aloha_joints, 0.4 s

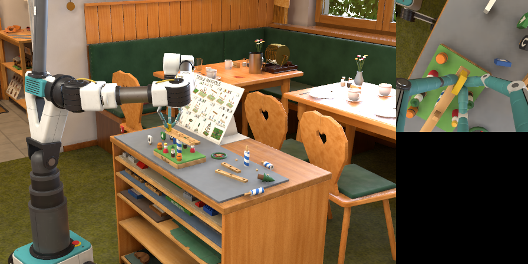R joints 101 53 -85 98 -85 100 -124, 526 -226 903, -7 0 -100, 98 -19 -7, 8, tips 0 -13 199, 6 6 198, -7 6 198. Torso joints 242. Base. Camera -987 -1862 1628, 68 66 -32, 69 -72 0
[1.770, 0.932, -1.484, 1.707, -1.476, 1.754, -2.165, 0.05, 0.000, -0.013, 0.199, 0.006, 0.006, 0.198, -0.007, 0.006, 0.198, 0.242, 0.000, 0.000, 0.000]

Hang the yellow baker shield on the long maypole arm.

[1.762, 0.933, -1.486, 1.710, -1.481, 1.746, -2.164, 0.00, 0.000, -0.006, 0.197, 0.002, 0.001, 0.197, -0.005, 0.003, 0.196, 0.242, 0.000, 0.000, 0.000]
